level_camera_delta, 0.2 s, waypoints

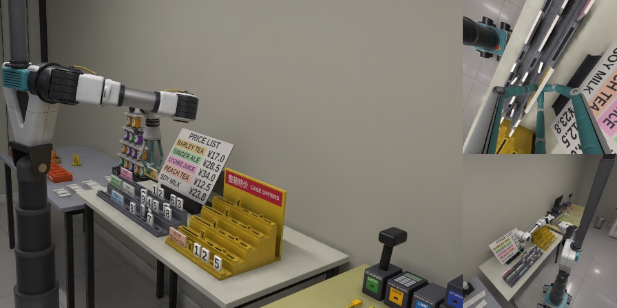R -316 583 1975, 0 100 0, 78 0 62, 3, tips 0 -12 199, 6 4 198, -4 4 199. Base. Camera 774, 1 24 97, 100 -6 0

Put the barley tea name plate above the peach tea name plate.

R539507439499500500497t500512496i490492495m510489494 B500500500
